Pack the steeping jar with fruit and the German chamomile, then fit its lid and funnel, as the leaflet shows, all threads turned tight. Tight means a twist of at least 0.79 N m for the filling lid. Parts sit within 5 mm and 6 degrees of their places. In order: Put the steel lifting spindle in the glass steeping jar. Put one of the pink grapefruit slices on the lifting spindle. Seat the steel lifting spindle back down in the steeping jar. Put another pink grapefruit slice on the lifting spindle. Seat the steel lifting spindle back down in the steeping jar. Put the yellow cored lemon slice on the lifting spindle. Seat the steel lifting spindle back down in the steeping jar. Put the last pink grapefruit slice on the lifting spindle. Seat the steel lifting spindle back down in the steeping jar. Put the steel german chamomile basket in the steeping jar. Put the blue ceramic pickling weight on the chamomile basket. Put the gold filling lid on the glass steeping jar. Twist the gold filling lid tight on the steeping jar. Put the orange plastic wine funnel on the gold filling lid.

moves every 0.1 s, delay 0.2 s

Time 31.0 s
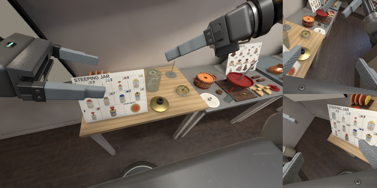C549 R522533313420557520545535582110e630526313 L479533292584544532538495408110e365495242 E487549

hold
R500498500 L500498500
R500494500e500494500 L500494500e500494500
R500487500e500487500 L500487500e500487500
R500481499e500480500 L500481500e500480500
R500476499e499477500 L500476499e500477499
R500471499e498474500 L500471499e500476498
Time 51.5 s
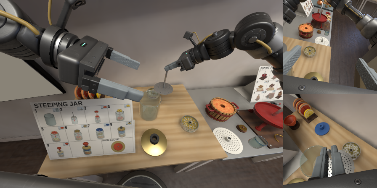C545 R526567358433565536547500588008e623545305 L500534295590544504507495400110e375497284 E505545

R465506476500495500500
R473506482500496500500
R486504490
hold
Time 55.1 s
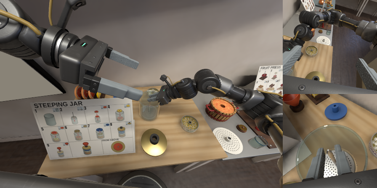C545 R513607348430564532541500591024e618574306 L498536300588547509510499401110e375497283 E505545

R527471487502500504500 L470526552510490515500
R534485483503500507500 L468528552509490517500
R533498484503500507500 L468530549508490518500
R525502488502499506500 L466531548507491519500e507501510
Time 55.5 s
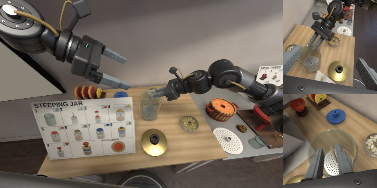C545 R523596343428561533542500591024e629569299 L487546320576561525521514403110e375497283 E505545

R513503494501499503500e515504483 L463533546507491519500e509501513
R504502498e507499493 L459535545506492519500e511499513
L459536542505493520500e514495513
L459536539504493521500e515501517
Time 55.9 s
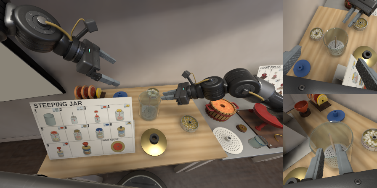C545 R529596340424556534541500591024e636571291 L473558338555574538527528408110e377498287 E505545

L460536536503493522500e515506522
L459537534502493522500e516505523
L457537533502494521500e517507524
L457538530501495521500e517511526
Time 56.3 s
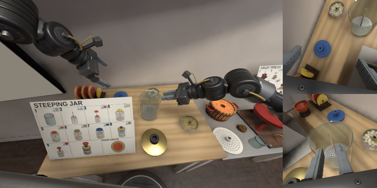C545 R529596340424556534541500591024e636571291 L455574353526585545525539411110e382499294 E505545

L457538528500495522500e516518529
L458538526500495522500e518519529
L458538525499495522500e520518528
L458537523499495522500e523515526
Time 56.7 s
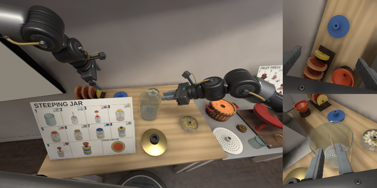C545 R529596340424556534541500591024e636571291 L438589364499589546518545413110e388505305 E505545

L457536521498496522500e526515526
L457537520498496521500e527516525
L459536518497496520500e527520525
L461535517497496520500
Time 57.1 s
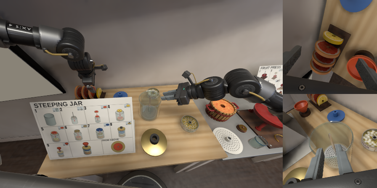C545 R529596340424556534541500591024e636571291 L424601371475587542511546412110e397511315 E505545

L464531515497496519500
L468527512498497517500
L480517507499498511500
hold
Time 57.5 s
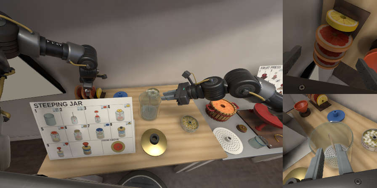C545 R529596340424556534541500591024e636571291 L408615377450579536504544410110e406520323 E505545

hold
L501500500
hold
hold
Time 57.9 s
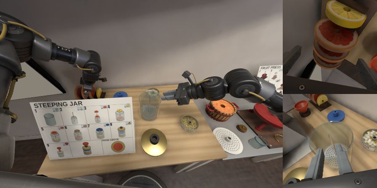C545 R529596340424556534541500591024e636571291 L407615378448578536503544410110e408522325 E505545

hold
R500501500 L500500500
hold
hold
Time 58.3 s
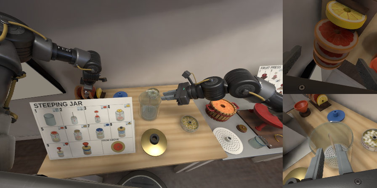C545 R529597340424556534541500591024e636571291 L407616378448578536503544410110e408522325 E505545

hold
L495508503
L490517506
L484527509e488525504
R499500501 L483530510500501500500e482533503
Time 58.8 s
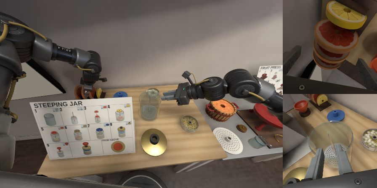C545 R529597340424556534541500591024e636571291 L405618379448578536503544410110e407525325 E505545

L484528509e482534502
L488523507e488526501
L492516506500500500500e492518500
L494512504e496514501
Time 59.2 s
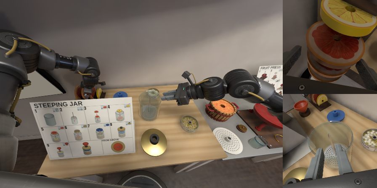C545 R529597340424556534541500591024e636571291 L400628382448578536503544410110e402536326 E505545

L496507503e496510500
Le499503500
hold
hold
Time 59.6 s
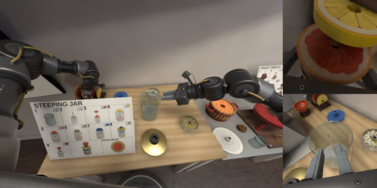C545 R529597340424556534541500591024e636571291 L398633384448578536503543410110e400541326 E505545

L501500499
L501500499500500500495
hold
hold
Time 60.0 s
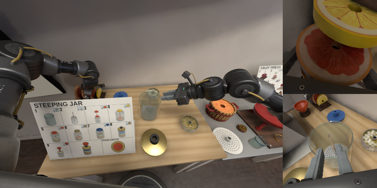C545 R529597341424556534541500591024e636571291 L398633384448578536503544410110e400540327 E505545

L500500500500500500495
hold
L500500500500500500495
hold
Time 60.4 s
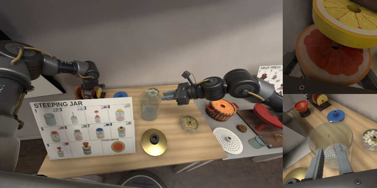C545 R529597341424556534541500591024e636571291 L398633384448578536503544410102e400540327 E505545

hold
L499500500500500500495
hold
L500500500500500500505
hold
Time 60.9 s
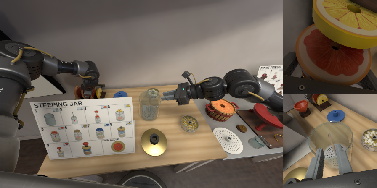C545 R529597341424556534541500591024e636571291 L398633384449578536503544410098e400540326 E505545

hold
hold
hold
L500499499
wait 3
L500488500
